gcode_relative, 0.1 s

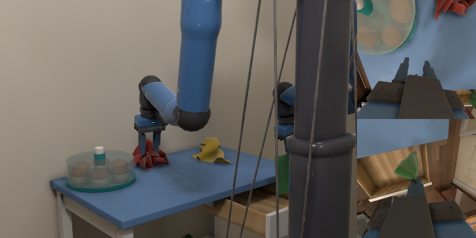R 223 -259 910, 1 -20 -98, 5 -98 20, 3. L 510 132 942, 17 -3 -98, -17 -99 0, 40. Base. Camera -984 1012 1401, 81 -55 -20, -56 -83 -3

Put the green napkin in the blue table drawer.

T1 G91 G1 X0.2 Y-1.0 Z-3.0 A0.0 B0.0 C0.0 S0.0
